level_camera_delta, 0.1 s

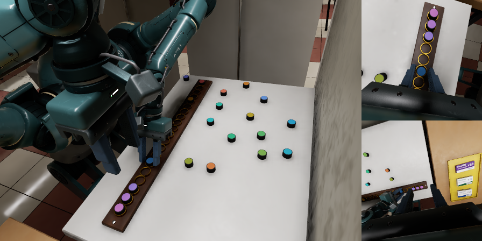R -117 252 249, 0 100 0, -40 0 -92, 44. L -148 497 454, -15 93 -35, -92 0 40, 32. Base. Camera 532, -8 63 77, 99 12 0

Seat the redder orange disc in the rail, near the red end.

R500500500 L501496500501500500512 B500500500
